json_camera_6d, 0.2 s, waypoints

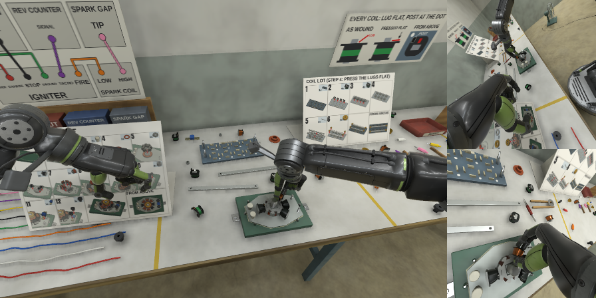R 177 143 636, -13 86 49, 57 -34 75, 20, tips 15 29 125, 23 63 125, 6 64 125, -10 43 56, -22 41 51. L -220 102 458, 0 76 65, -96 17 -20, 37, tips 15 -11 114, 15 -83 115, 6 -43 74, -10 -40 66, -21 -39 60. Base. Head 6 41. Camera 1384, 0 -75 -66
{"right": {"position": [0.177, 0.143, 0.636], "rotation": [-0.809, -0.377, 0.450, 0.573, -0.340, 0.746], "gripper": 0.020, "thumb": [0.015, 0.029, 0.125], "index": [0.023, 0.063, 0.125], "middle": [0.006, 0.064, 0.125], "ring": [-0.010, 0.043, 0.056], "little": [-0.022, 0.041, 0.051]}, "left": {"position": [-0.220, 0.102, 0.458], "rotation": [0.265, 0.632, -0.728, -0.964, 0.172, -0.202], "gripper": 0.037, "thumb": [0.015, -0.011, 0.114], "index": [0.015, -0.083, 0.115], "middle": [0.006, -0.043, 0.074], "ring": [-0.010, -0.040, 0.066], "little": [-0.021, -0.039, 0.060]}, "base": [0.000, 0.000, 0.000], "head": [0.099, 0.719]}

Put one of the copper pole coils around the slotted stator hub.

{"right": {"position": [0.178, 0.146, 0.639], "rotation": [-0.809, -0.377, 0.450, 0.573, -0.340, 0.746], "gripper": 0.005, "thumb": [0.015, 0.039, 0.122], "index": [0.023, 0.058, 0.124], "middle": [0.006, 0.059, 0.123], "ring": [-0.010, 0.042, 0.056], "little": [-0.021, 0.041, 0.052]}, "left": {"position": [-0.221, 0.102, 0.458], "rotation": [0.265, 0.632, -0.729, -0.964, 0.172, -0.202], "gripper": 0.038, "thumb": [0.015, -0.011, 0.114], "index": [0.015, -0.083, 0.115], "middle": [0.006, -0.044, 0.074], "ring": [-0.010, -0.040, 0.066], "little": [-0.021, -0.039, 0.060]}, "base": [0.000, 0.000, 0.000], "head": [0.101, 0.718]}
